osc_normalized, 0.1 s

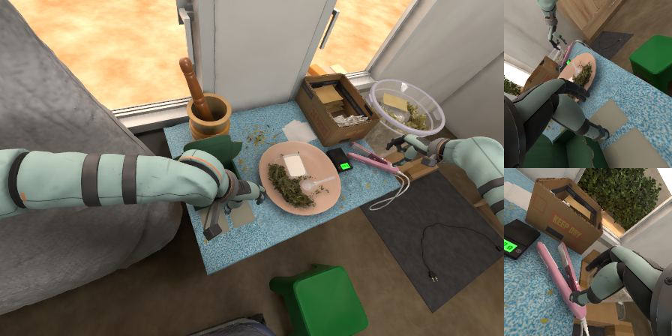R 564 -628 62, 8 9 -99, 98 -19 6, 32, tips 13 7 105, 12 67 105, 5 36 62. L 499 -124 60, -1 0 -100, -15 99 0, 67, tips 13 1 105, 18 -79 105, 4 -79 106. Base. Head -17 30. Camera 342 -29 535, 46 -26 -85, -25 -96 15

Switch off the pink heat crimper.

[0.004, -0.001, -0.001, -0.053, 0.016, 0.103, 0.31, -0.006, -0.052, 0.000, -0.006, 0.051, 0.002, 0.000, 0.003, 0.008, 0.000, 0.000, 0.000, 0.000, 0.000, 0.000, -0.67, 0.000, 0.000, 0.000, 0.000, 0.000, 0.000, 0.000, 0.000, 0.000, 0.000, 0.000, 0.000, 0.000, 0.000]
